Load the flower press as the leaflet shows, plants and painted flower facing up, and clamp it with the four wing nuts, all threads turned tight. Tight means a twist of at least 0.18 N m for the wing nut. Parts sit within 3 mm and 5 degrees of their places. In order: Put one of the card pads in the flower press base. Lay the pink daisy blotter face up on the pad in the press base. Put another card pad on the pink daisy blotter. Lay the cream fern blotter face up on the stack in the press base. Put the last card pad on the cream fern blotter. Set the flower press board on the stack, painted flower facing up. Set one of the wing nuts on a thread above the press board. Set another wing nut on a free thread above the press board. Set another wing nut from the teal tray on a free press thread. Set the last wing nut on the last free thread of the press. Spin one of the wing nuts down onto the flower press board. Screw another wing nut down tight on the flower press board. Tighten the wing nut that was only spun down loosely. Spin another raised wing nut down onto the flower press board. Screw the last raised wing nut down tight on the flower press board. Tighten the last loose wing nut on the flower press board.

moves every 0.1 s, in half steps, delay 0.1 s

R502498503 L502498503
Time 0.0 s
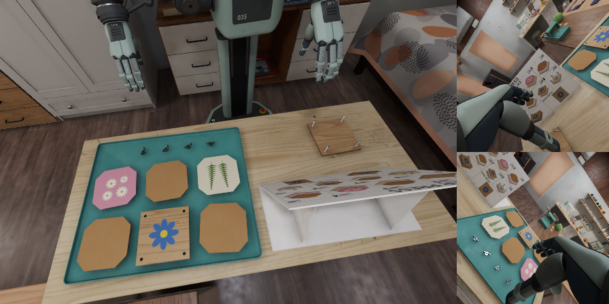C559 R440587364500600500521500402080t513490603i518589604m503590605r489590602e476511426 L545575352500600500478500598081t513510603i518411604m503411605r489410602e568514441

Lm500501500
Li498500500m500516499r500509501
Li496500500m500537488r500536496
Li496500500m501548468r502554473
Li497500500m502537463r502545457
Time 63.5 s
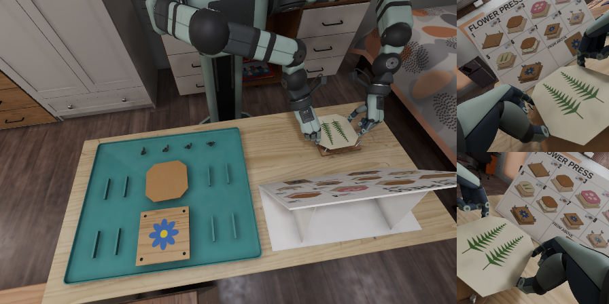C559 R567641352533594507518501402029t511511604i512569605m505537561r491534554e488564368 L602641357466594493481500598030t512490604i513432605m505464562r491466555e621572450

R515504506
Li501500500
R498498501
hold
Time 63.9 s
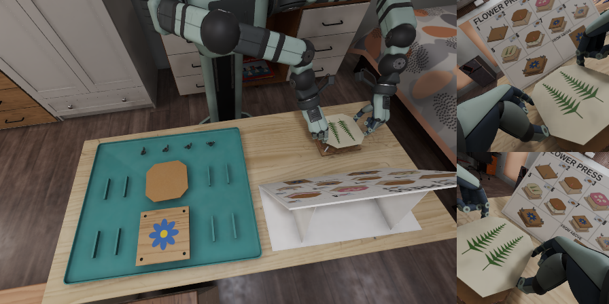C559 R572643354533594507518501402029t511511604i512569605m505537561r491534554e493566371 L607643359466594493481500598030t512490605i512432604m505464562r491466555e621573452

Li501499501
hold
Lt503499500i501500501
hold
R499500506 L495500504
R497504512500500500500 L494506512
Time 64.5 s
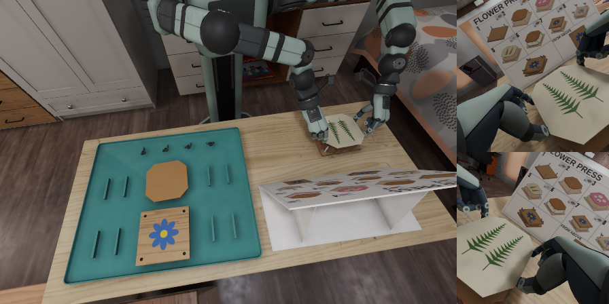C559 R572643354533594506518500402029t511511604i512569605m505537561r491534554e493566371 L607643359466594493481500598030t513490604i513431605m505464562r491466555e621573452

R497508515e508516501 L493512513500502503500
R499510511e503522498 L495512509
R498514504500500500500e506524498 L495514504
R498516501e504522499 L496516501t502500500i500501500
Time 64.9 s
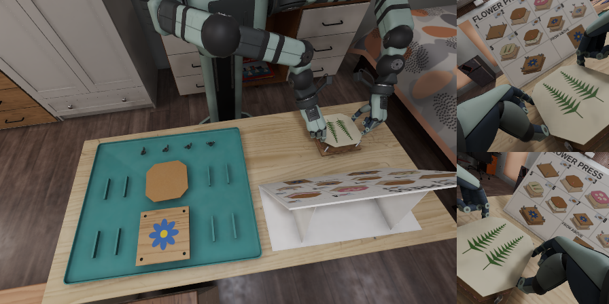C559 R571645356533594506518500402029t511511604i512569605m505537561r491534554e493568371 L606645361465593493482500598029t513490604i513431606m505464562r491466555e621574453

R498514501500500500500e503524498 L496514501
R496510501e499514498 L500510503
R492506499e498506497 L502508503
R490506497 L504510505i500499500
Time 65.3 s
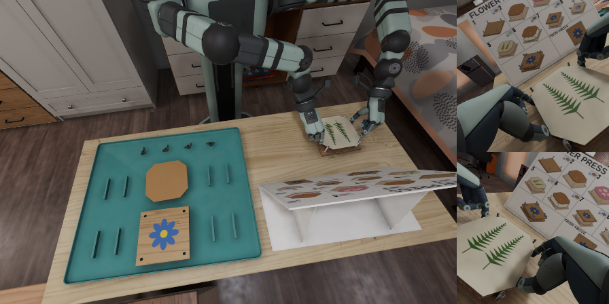C559 R571648356532594506518501402029t511511604i512569605m505537561r491534554e493572370 L607648361465593493482500598030t514490604i513432605m505464562r491466555e621574452

R490506497 L507512505
R489504499t500499500m500500501r500500501 L509512505t499499501
R490492497 L508500507t498499501i499499500
R493468498 L504478505
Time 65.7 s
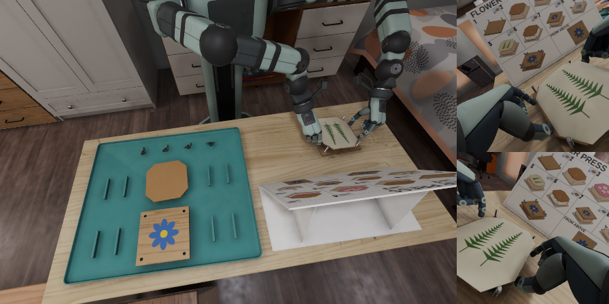C559 R569649356532594507518501402029t513511604i513569605m505537561r491534554e491572369 L608649361465593493482501598030t517490605i513432605m505464562r491466555e621574452

R496450501 L500454503t496500500
R495444504 L498444504t498500499
R495454504 L498454504
R496478501 L498476501
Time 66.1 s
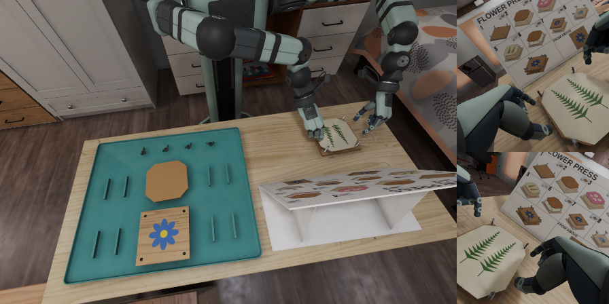C559 R569641355532594506518500402030t512510604i513569605m505537562r491534555e490566368 L609641361465593493482500598029t513490605i513431605m505464562r491466555e621574455

hold
hold
hold
hold
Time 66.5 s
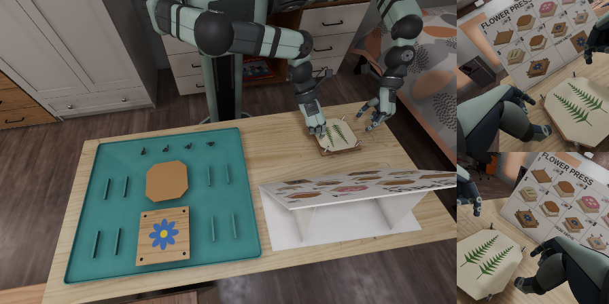C559 R568638355532594506518501402030t512510604i513569605m505537562r491534555e489565368 L609639361465593494482500598029t513490604i513431605m505464562r491466555e621574456

hold
R496498501 L496498501
L494498502
R496498501
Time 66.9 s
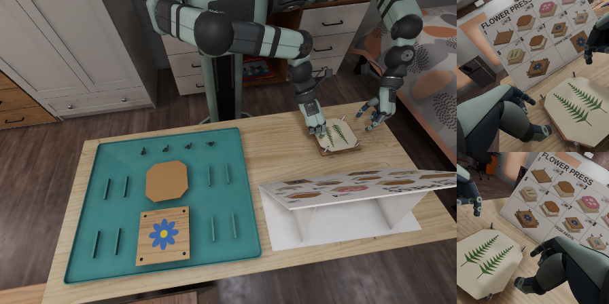C559 R568638355532594506518501402030t512510604i513569605m505537562r491534555e489565368 L609639361465593493482500598030t513490604i513431605m505464562r491466555e621574456

hold
hold
R468500492 L468498492
R435500482500500497500 L437498481
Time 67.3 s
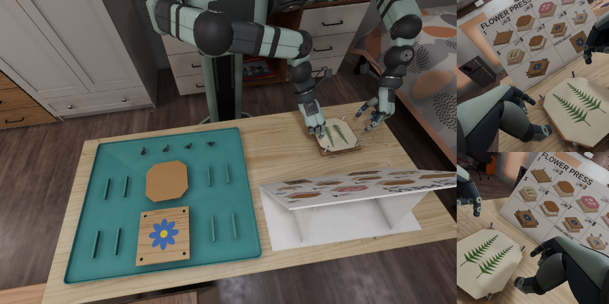C559 R567638355532594506518500402030t512510604i513569605m505537562r491534555e489565368 L608639361465593493482500598030t513490604i513431605m505464562r491466555e621574456

R413500474e426496454 L415498476500500500500
R404500472500502497500e417500456 L404498472500500503500
R402500473500502497500 L404500472
R403500474500500497500 L405500473500500503500e490482432
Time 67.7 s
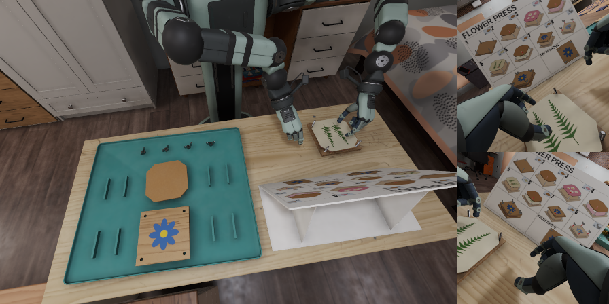C559 R548638349534594506517500401030t512510604i513569605m505537562r491534555e473563359 L589639355464593494482500598030t513490604i513431605m505464562r491466555e621569447

R403500474 L402500473
R402500473500500497500 L401500471498502504500
R401500471 L401500471
R401502471500500497500e381512497 L401500471500500503500
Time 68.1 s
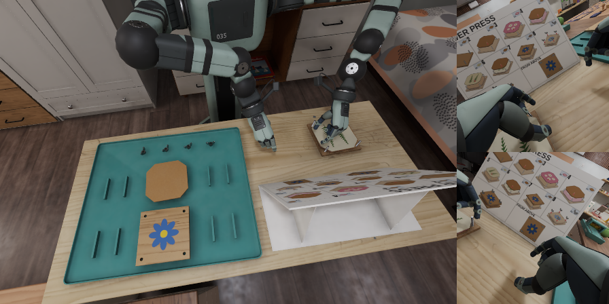C559 R530638344536593506517500401030t512510604i513569605m505537562r491534555e451562354 L570639349462592494483500598030t513490604i513431605m505464562r491466555e618565432

R402502473502500496500 L402500473
R399502472 L402500473498500501500
R401500471500500497500 L402498473497500502500e447496420
R402500473 L405500473500500503500e442500423
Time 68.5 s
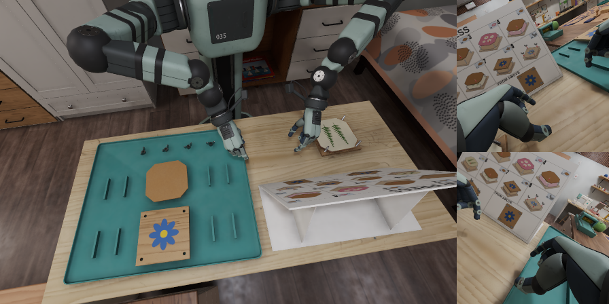C559 R505639336538592507517500401030t512510604i513569605m505537562r491534555e424564356 L546639342461592493483500598030t513490604i513431605m505464562r491466555e608560413

R402500473500500497500 L405500473500500503500
R402498473500500497500 L404500472500500503500
R402500473500500497500 L404500472500500503500
R402500473500500497500e421532565 L404498472
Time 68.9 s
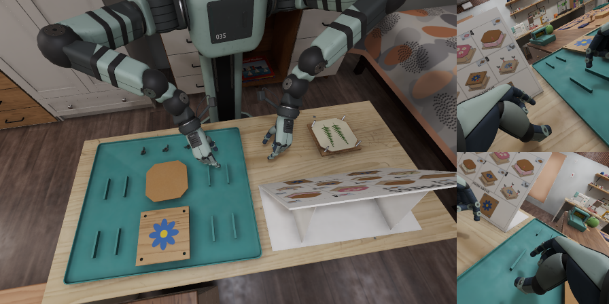C559 R484639330541591507517500401030t512510604i513569605m505537562r491534555e400568367 L524640335458591493483499599030t513490604i513431605m505464562r491466555e593560396

R404500472500500497500 L406500475498502501500
R403502474500500497500 L408500473498500504500e423518457
R405500473500500497500 L406500472e419520462
R405500473500502497500 L406500472500500503500e413518467
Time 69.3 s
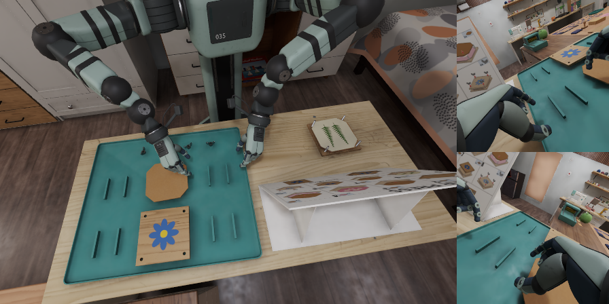C559 R462640324543590507517500401030t512510604i513569605m505537562r491534555e384574383 L502640329457590493483500599030t513490604i513431605m505464562r491466555e575561385

R405500473 L405500473e411518474
R403500474500500497500 L405500473500500503500e410522479
R405500473 L406500472e410526487
R409502475500500497500 L412502475497502502500e413524493
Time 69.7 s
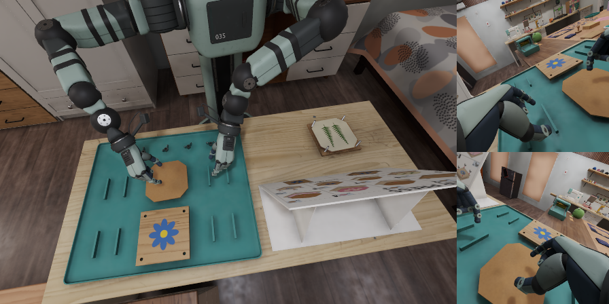C559 R440640317545589508516500401030t512510604i513569605m505537562r491534555e377577394 L481640322455589493483499599030t513490604i513431605m505464562r491466555e555565379

R428510480 L430510482e426528497
R450518488 L452516487500500503500e447528501
R478512495 L477512493
hold
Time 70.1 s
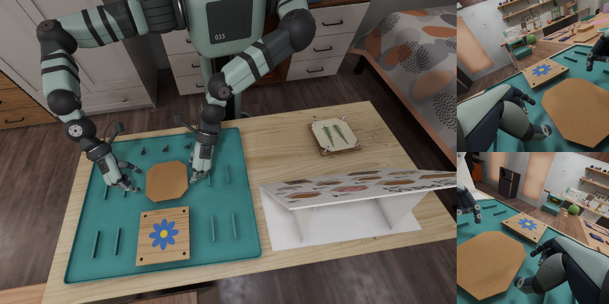C559 R426643313546588508516500401030t512510604i513569605m505537562r491534555e376579397 L466643318454588493484499599030t513490604i513431605m505464562r491466555e540571379

R502498503
hold
hold
hold
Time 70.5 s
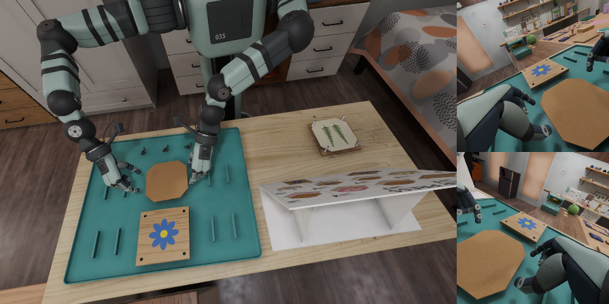C559 R426643313546588508516500401030t512510604i513569605m505537562r491534555e376579397 L466643318454588493484499599030t513490604i513431605m505464562r491466555e539572379

R503498500 L502498503
R506498501 L505500503
hold
hold
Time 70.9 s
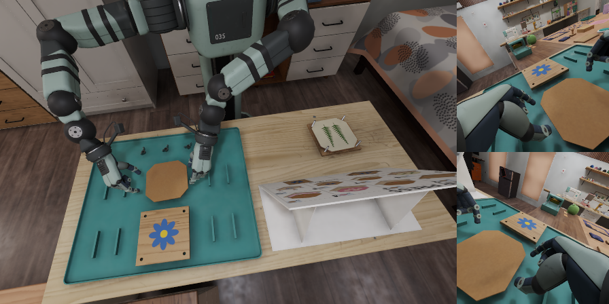C559 R426643313546588508516500401030t512510604i513569605m505537562r491534555e376579396 L467643318454588493484499599030t513490604i513431605m505464562r491466555e539571379

L501498502
hold
R502504503 L501506504
R502520503500498500500 L498520507497496500500
R501530502 L496530508
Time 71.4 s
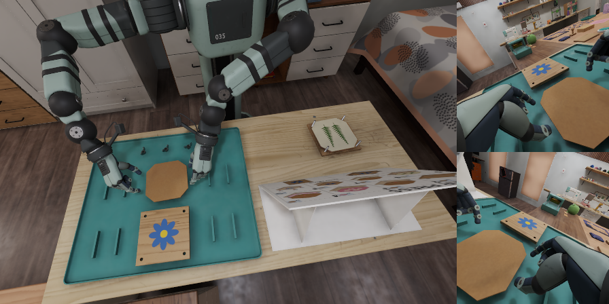C559 R427644313546588508517500401030t512510604i513569605m505537562r491534555e376579396 L467645318454588492483500599030t513490604i513431605m505464562r491466555e539572378

R501530502500498500500 L499528506
R502520503 L502520503
R502508503 L502510503
R502500503 L500500503
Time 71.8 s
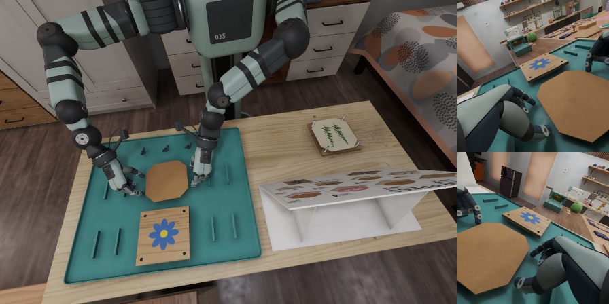C559 R427650313546588509518501402030t512510604i513569605m505537562r491534555e377579394 L466651319454588491482500598030t513490604i513431605m505464562r491466555e537576378

R508498504 L493498501
R514498504 L490498500
R514498504 L490498500
L494498502
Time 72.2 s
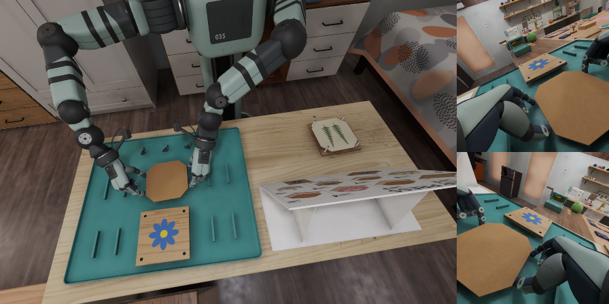C559 R428650313546588509518501402030t512510604i513569605m505537562r491534555e377579394 L464651318454588491482501598030t512490604i513431605m505464562r491466555e536576379

R505496503 L497498502
R505488503t501500501 L497488502
R504468502 L498468504t502500500
R504452502t502500501i500499501 L500452503
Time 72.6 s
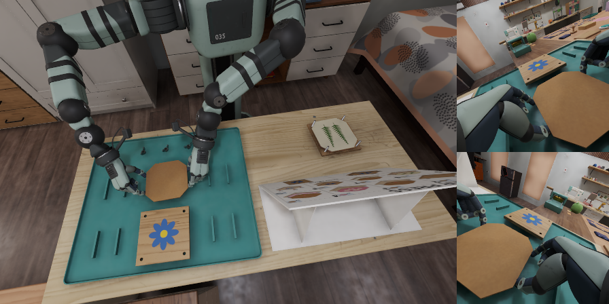C559 R429649313546588509518501402030t511510604i512569605m505537562r491534555e377579394 L464649318454589491482501598030t511490604i512431605m505464562r491466555e535576379

R505444503 L500446503
R504454505 L500456503t503501501i501501500
R504476505t503500500 L498476504
R504492502
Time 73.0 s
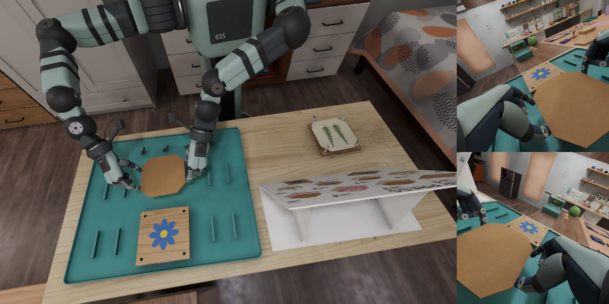C559 R429639313546588508518500402030t511510605i512569606m505537562r491534555e376578396 L464640318454588491482501598030t511490604i512432605m505464562r491466555e536570379

Ri501500500 Lt503500500i501500500
Rt503500500
Rt504500500 Lt503500500
R516498508 L511496507t504500500
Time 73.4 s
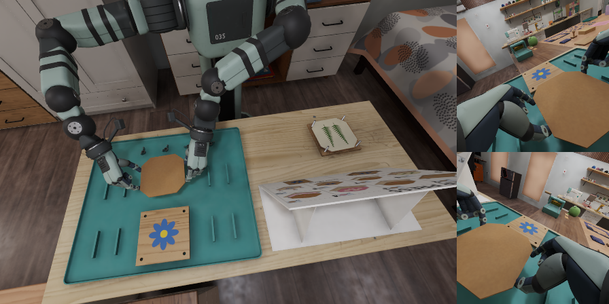C559 R429639313546588509518501402030t511510605i512569606m505537562r491534555e376578396 L464640318454589491482501598030t512490605i513432605m505464562r491466555e536569379

R541498513 L535496516
R569498520 L563498522
R592496527i501500499 L584498526e584490500
R603498531t504500500 L595498530t503500500i501500500
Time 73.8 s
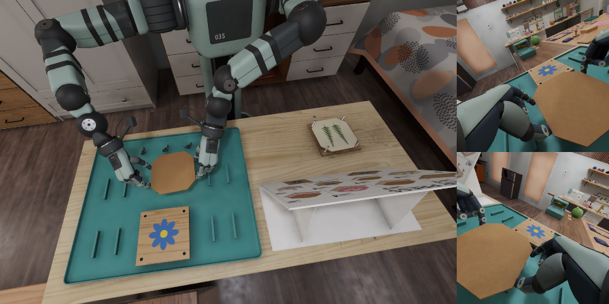C559 R439639316546588509518500402030t512510605i513568606m505537562r491534555e377577395 L474640321454589491482501598030t513490605i513432605m505464562r491466555e544567379

R604498532 L596498531
R604498532 L594496533
R603496531 L594498533
R606496531 L597498533
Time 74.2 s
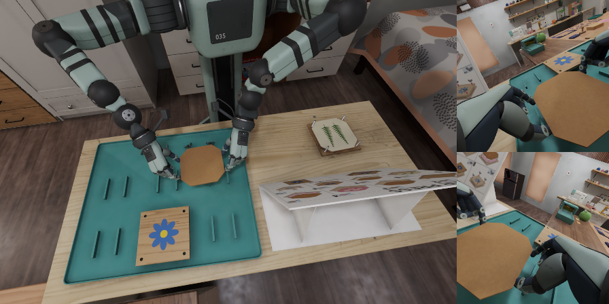C559 R460639322545589509518501402030t512510604i513568605m505537562r491534555e381575387 L496639327454589491482501598030t513490605i513431605m505464562r491466555e565564381

R606498531t505501500e553490435 L597498533501500502500e591498541
R604498532i500499501 L596498531t503500500e588500547
R604498532 L596498531e582502552
R604498532i500500501 L594496533e581504561
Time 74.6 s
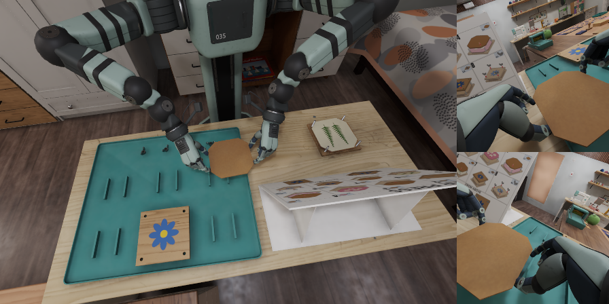C559 R482639328545589509518501402030t512510604i513568605m505537562r491534555e392572373 L518640333454588491482500598030t513490604i513431605m505464562r491466555e585562390

R607498533 L596498534t503500500
R607496533 L596498531
R606496531 L596498531i500500501
R604496532t505501500 L594498533
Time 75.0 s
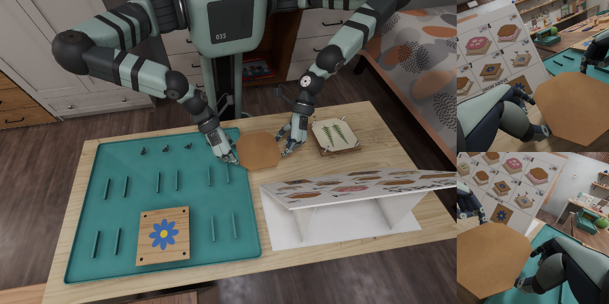C559 R504640334545589509518501402030t512510604i513568606m505537562r491534555e411568360 L540640339454588491482500598030t513490604i513431605m505464562r491466555e603562405

R606496534e618498468 L594498533
R604496532i501500499 L593498531
R603498531502500499500 L593498531t501500500i500500499
R604496532 L593498531t501499500i501498499e530524580
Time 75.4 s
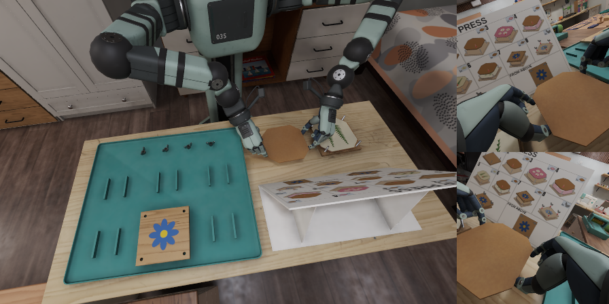C559 R526639340545589509518501402030t512510604i513568605m505537562r491534555e436567353 L562640346454588491482500598030t512490604i512431606m505464562r491466555e615565424

R604496532 L593498531t501499500i501499499
R603496531t505501500 L593498531i501500500m500500499r500500499
R602498532e604516522 L593498531500500500500
R600498533e598516530 L590498531
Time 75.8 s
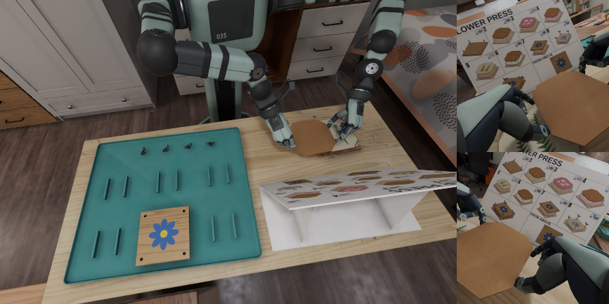C559 R545639346545589509518501402030t513510604i513568605m505537562r491534555e460566354 L581640351454588491482500598029t511488604i512429605m505464562r491466555e620570441

R599498532e595514537 L590498531
R591500528i500500501e584518538 L581502528
R569508522 L559510523
R542510515t505501501 L534512514
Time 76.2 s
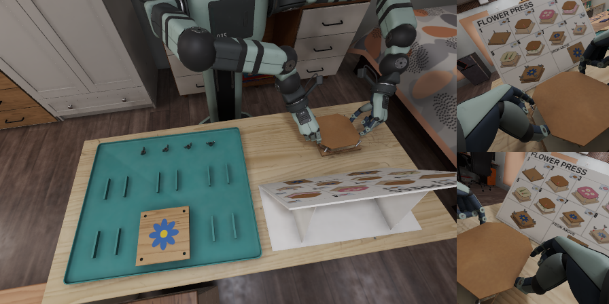C559 R568640352545589510518501402030t513510604i513569605m505537562r491534555e479570361 L603640358454588491481500598029t511488604i512430605m505464561r491466554e621574452

R519504508 L509506505t502501500
hold
hold
hold
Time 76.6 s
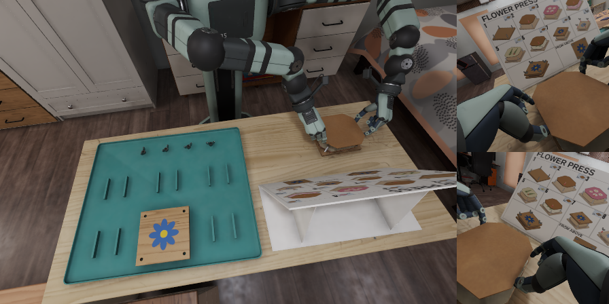C559 R571642353545589509518501402030t513510605i513568606m505537562r491534555e484572364 L607642359454588491481500598029t510488604i512430605m505464561r491466554e621574453

hold
R499502511500500500500i500501500 L490504510500500503500
R495504517501500502500 L487510516501500504500
R498506514t505501500 L487510513
R501508507 L492510506
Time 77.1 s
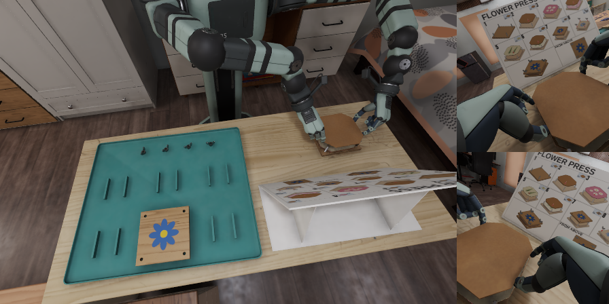C559 R571643355544589510519502402030t513510605i512569606m505537562r491534555e485572364 L606643360453588492481499598029t510488604i512430605m505464561r491466554e621575454

R501512502t505502499 L494512502
R501514502 L493514501
R502518503 L491518502
R502520503 L492520503
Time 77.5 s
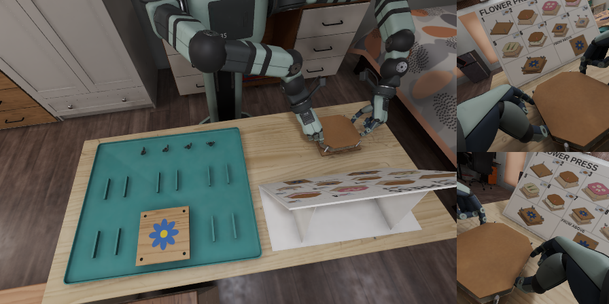C559 R571645355544589510519502402030t513510604i512569606m505537562r491534555e485573364 L606646361452588492481499598029t510488604i512430605m505464561r491466554e622576454

R498514501 L495514504500502500500
R496504501t505501500i501500499 L498506504
R493504501t504500500 L501506504
R493504501 L504506505
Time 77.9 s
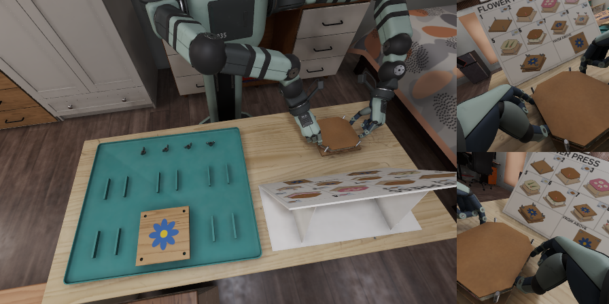C559 R570648355545589510519501402030t514510604i513569605m505537562r491534555e485575364 L606648361452588491481500598029t511489604i513430605m505464561r491466554e622576453

R492502499 L507506505
R489496499t499500501i499500501 L507500505
R492476499t497500501 L502478503t500501500i499501500m500500501r500500501
R496456501t496500501 L500456503
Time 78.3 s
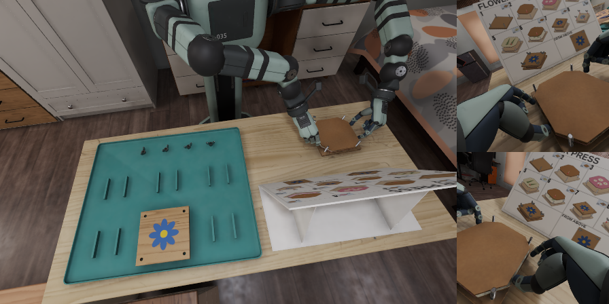C559 R569649355544589510518502402030t517510604i513569605m505537562r491534555e484575363 L608650361452587492482499598029t512489604i513430605m505464561r491466554e622576453

R495450504t497500500 L497448502i500501500
R497452502 L498452504
R497470500 L498470501
L498490501
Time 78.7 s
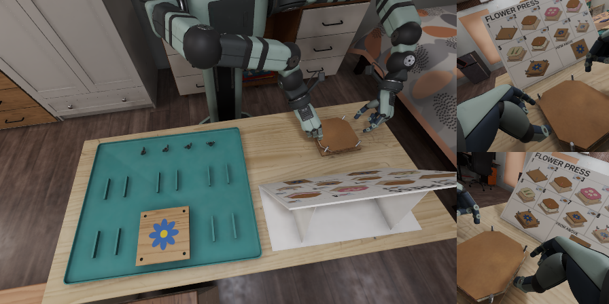C559 R568639355544589510518502402030t513510605i512569606m505537562r491534555e482569363 L608640362452587492481499598029t512490604i513431605m505464562r491466555e621575456

R498498501
hold
hold
hold
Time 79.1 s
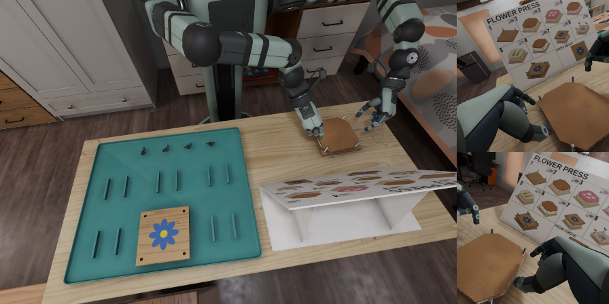C559 R568638355544589510518502402030t513510605i512569606m505537562r491534555e482568363 L609639361452587492482499598029t512490604i513431605m505464562r491466555e621575456

R496498501 L496496501
R494500502 L493496501
hold
hold
hold
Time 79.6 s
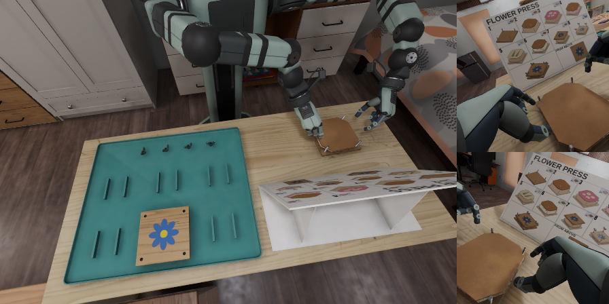C559 R568638355544589510518502402030t513510605i512569606m505537562r491534555e482568363 L608638361452587492482499598029t512490604i513431605m505464562r491466555e621575456

B501496495
B505485481
B509472465
L488496494 B511465456
